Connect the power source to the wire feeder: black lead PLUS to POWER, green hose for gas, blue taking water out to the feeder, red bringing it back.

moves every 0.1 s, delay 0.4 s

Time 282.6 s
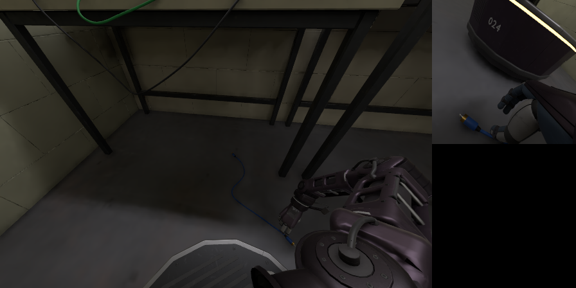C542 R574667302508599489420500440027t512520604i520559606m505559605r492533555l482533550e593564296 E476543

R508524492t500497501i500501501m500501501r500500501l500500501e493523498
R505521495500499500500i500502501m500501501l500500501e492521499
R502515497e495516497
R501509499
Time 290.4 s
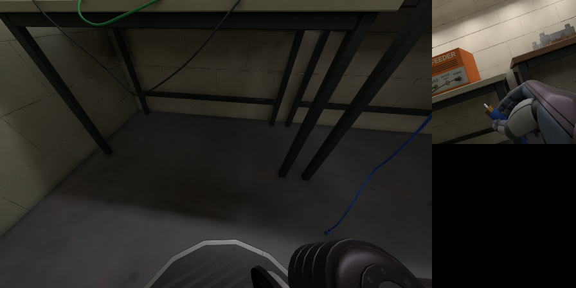C542 R598505315430531564557469576010t514527605i519550606m504549605r492536547l482535543e605554228 E476543

R500467503498509527500e499483505
R500472502499508523500e499487504
R500479501500506517500e499490503
R500486501501504511500e500494504
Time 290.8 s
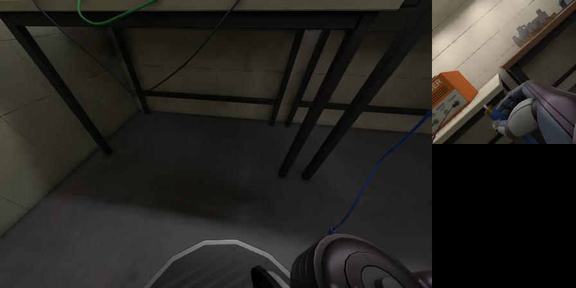C542 R599488316428504569569500572010t513527605i519550606m505550605r492536547l482535543e604542229 E476543

R499493501501503506500
R499498501500501502500
hold
hold
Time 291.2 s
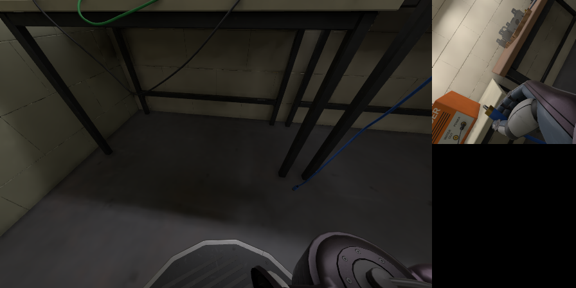C542 R600477317437485576573522565010t513527605i519550606m505550605r492536547l482535543e604535231 E476543

hold
Rt501523491m500491495
hold
R498500500
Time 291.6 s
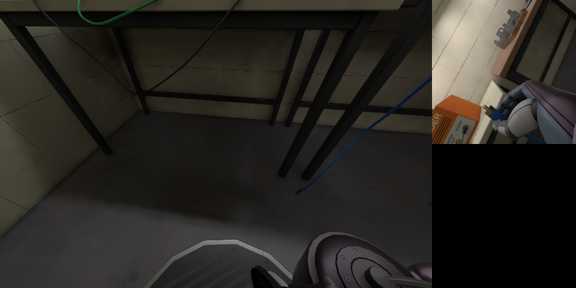C542 R600476317438483577573524564010t513527605i519550606m505550605r492536547l482535543e604534231 E476543

hold
hold
hold
hold
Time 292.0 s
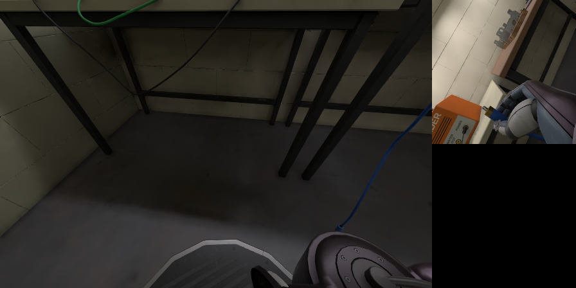C542 R600476317438483577573524564010t512528604i519550606m505550605r492536547l482535543e604534231 E476543

hold
hold
Rt505522491i499488495m499489494
hold
